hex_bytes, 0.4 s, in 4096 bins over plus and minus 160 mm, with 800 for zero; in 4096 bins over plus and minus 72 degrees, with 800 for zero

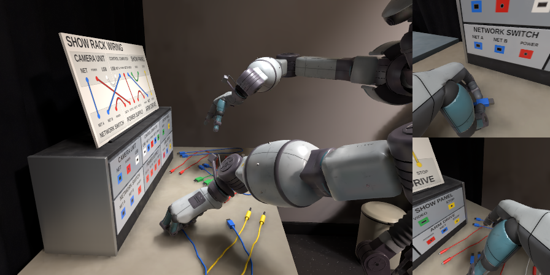R 18 267 1194, -46 88 -13, -28 0 96, 83, tips 21 -14 152, 22 125 154, 8 55 93. L -89 476 737, -30 87 39, 79 0 61, 1, tips 24 -41 132, 28 -71 135, 9 -54 86. Base. Camera 1275, 0 26 97, 100 1 0

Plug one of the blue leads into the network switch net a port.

8008008008008008004CF800800800800800800800800800800800800800800800FFF7F783C8237F37D181F8007FD7C7800800800
